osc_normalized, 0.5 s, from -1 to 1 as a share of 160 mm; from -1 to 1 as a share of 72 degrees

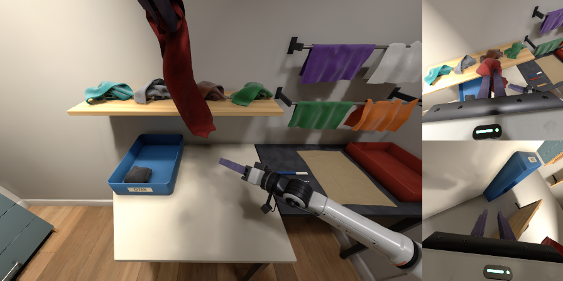R 550 -59 160, 67 70 -24, -42 62 66, 30. L 485 78 592, 75 -17 -64, -22 -98 1, 7. Base. Head 0 38. Camera 156 0 576, 79 0 -61, 0 -100 0

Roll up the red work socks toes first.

[-0.089, -0.012, -0.037, -0.183, -0.354, -0.002, 0.53, 0.000, 0.000, 0.000, 0.000, 0.000, 0.000, 0.93, 0.000, 0.000, 0.000, 0.000, 0.000]
